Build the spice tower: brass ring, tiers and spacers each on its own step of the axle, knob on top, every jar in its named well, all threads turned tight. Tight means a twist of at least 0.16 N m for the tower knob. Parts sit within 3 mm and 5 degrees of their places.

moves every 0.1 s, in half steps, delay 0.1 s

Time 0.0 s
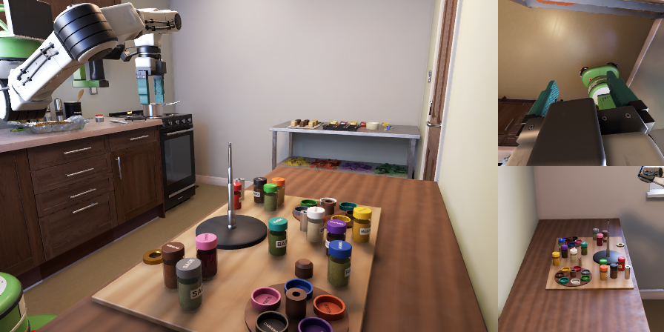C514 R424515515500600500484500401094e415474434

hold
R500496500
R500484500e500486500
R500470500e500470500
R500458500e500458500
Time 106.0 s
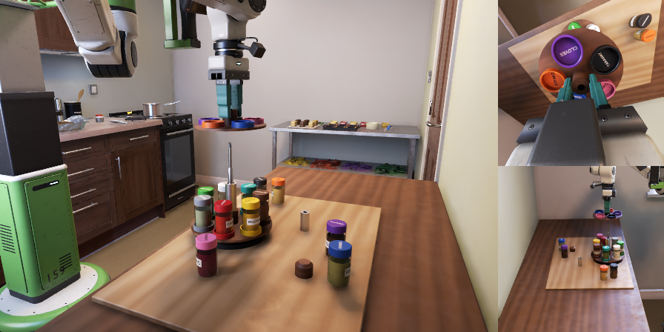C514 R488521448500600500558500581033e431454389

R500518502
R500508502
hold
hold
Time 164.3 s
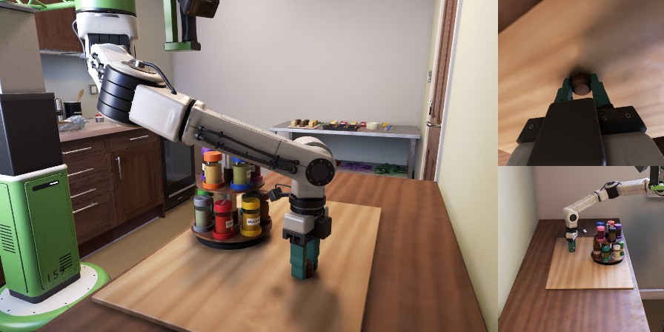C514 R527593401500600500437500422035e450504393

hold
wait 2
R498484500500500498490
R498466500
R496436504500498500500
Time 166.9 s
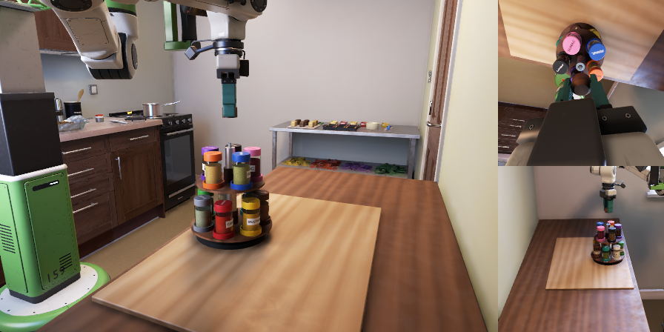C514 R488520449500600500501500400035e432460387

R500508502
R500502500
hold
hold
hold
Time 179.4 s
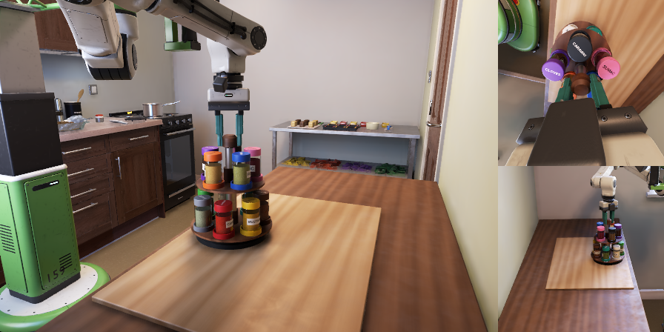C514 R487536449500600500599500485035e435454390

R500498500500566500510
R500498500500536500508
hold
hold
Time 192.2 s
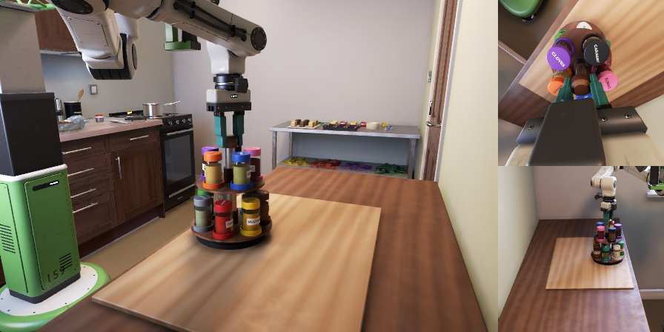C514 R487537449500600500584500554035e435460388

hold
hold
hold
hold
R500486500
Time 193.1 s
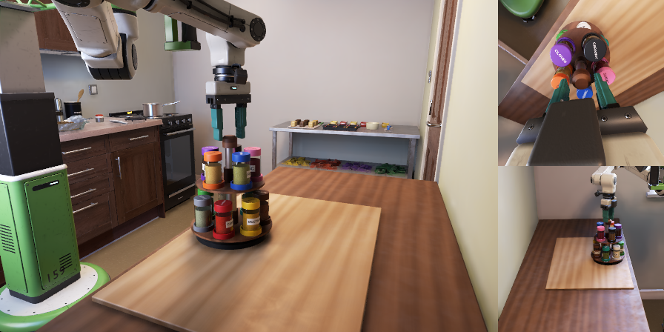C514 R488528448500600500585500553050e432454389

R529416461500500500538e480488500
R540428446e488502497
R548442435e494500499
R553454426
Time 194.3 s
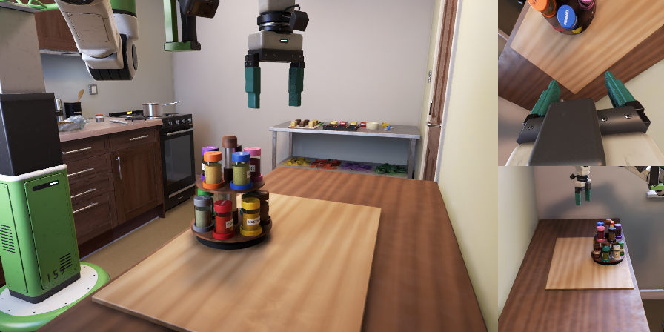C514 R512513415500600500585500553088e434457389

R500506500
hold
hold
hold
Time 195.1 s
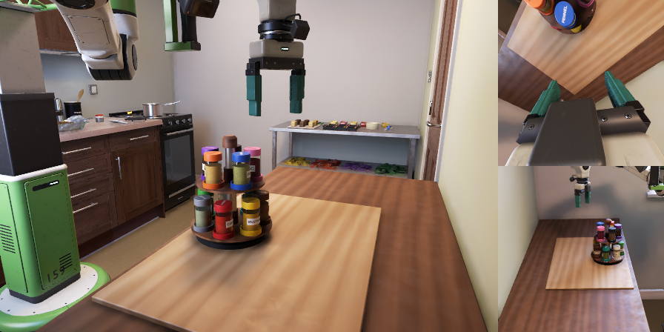C514 R513515415500600500585500553088e434458389

hold
hold
hold
hold
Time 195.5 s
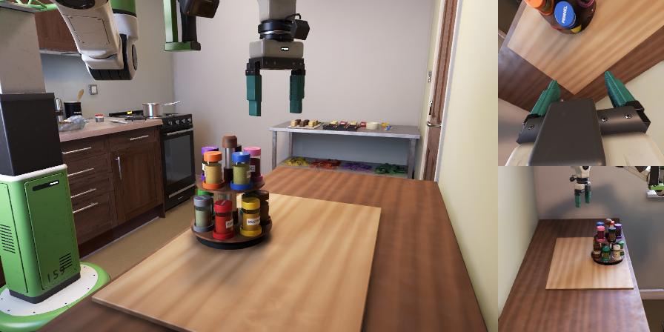C514 R513515415500600500585500553088e434458389

done
